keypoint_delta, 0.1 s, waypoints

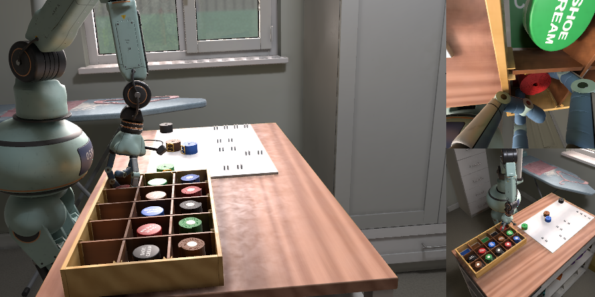R -294 437 1089, -23 96 -17, -38 -25 -89, 49, tips 0 28 103, 51 29 147, -9 4 146. Base. Camera 475, -1 30 95, 100 4 0

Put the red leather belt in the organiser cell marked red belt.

R499500500503501504499499495t500500497i508505500m505500501 B500500500
